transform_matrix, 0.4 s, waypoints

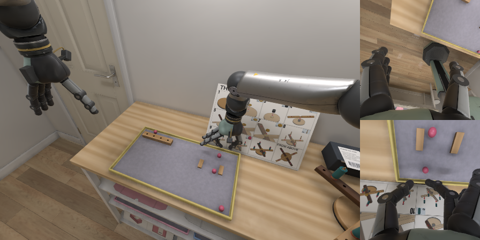R 630 -134 79, -1 0 -100, 11 99 0, 23, tips 0 -23 144, 23 102 129, 0 19 146, -23 98 133. L 470 367 355, 0 0 -100, 0 -100 0, 126, tips 0 76 145, 23 -74 147, 0 -74 147, -23 -74 147. Base. Camera 140 11 613, 77 9 -64, 11 -99 0
right matrix: -0.994 0.112 -0.006 0.630 0.112 0.994 0.000 -0.134 0.006 0.000 -1.000 0.079; gripper: 0.023; thumb: 0.000 -0.023 0.144; index: 0.023 0.102 0.129; middle: 0.000 0.019 0.146; ring: -0.023 0.098 0.133
left matrix: 1.000 0.000 -0.002 0.470 0.000 -1.000 -0.001 0.367 -0.002 0.001 -1.000 0.355; gripper: 0.126; thumb: 0.000 0.076 0.145; index: 0.023 -0.074 0.147; middle: 0.000 -0.074 0.147; ring: -0.023 -0.074 0.147
base: 0.000 0.000 0.000

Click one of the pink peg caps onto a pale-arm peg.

right matrix: -0.995 0.104 -0.006 0.625 0.104 0.995 0.000 -0.116 0.006 -0.001 -1.000 0.054; gripper: 0.029; thumb: 0.000 -0.024 0.145; index: 0.023 0.103 0.129; middle: 0.000 0.022 0.147; ring: -0.023 0.104 0.127
left matrix: 1.000 0.000 -0.001 0.470 0.000 -1.000 0.000 0.367 -0.001 0.000 -1.000 0.354
